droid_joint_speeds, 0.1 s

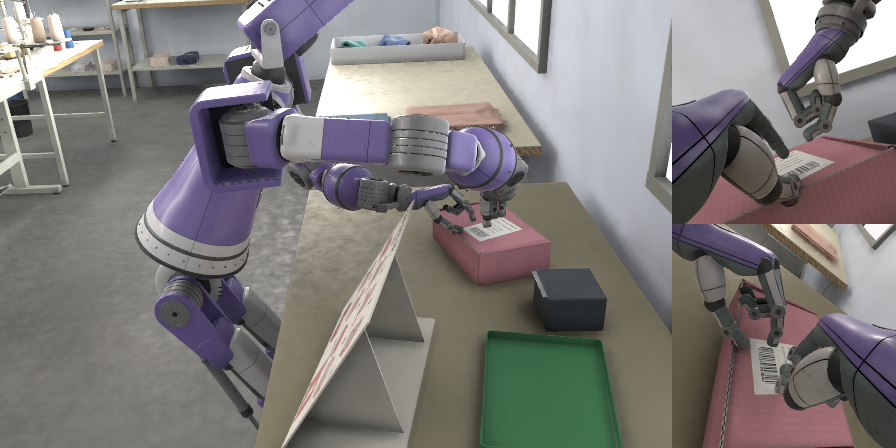R joints 119 26 -118 81 132 -35 -54, 537 -6 904, 1 3 -100, 12 99 4, 0, tips 22 61 107, 21 42 63, 6 40 64, -10 38 59. L joints 35 34 -51 121 -45 -50 90, 492 45 899, 67 -31 -67, -72 -10 -68, 11, tips 15 -29 123, 15 -66 126, 6 -44 74, -10 -40 66. Torso joints 440. Base. Camera 246 -1370 1579, -3 90 -43, 100 1 -5

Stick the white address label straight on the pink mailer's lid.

[0.01, 0.01, -0.01, 0.03, -0.01, 0.02, 0.02, 1.00, 0.000, 0.000, 0.000, 0.000, 0.000, 0.000, 0.000, 0.000, 0.000, 0.000, 0.000, 0.000, 0.03, 0.03, 0.01, 0.13, 0.12, -0.08, -0.12, 0.54, 0.000, 0.000, 0.000, 0.000, 0.000, 0.000, 0.000, 0.000, 0.000, 0.000, 0.000, 0.000, 0.000, 0.000, 0.000, 0.00]
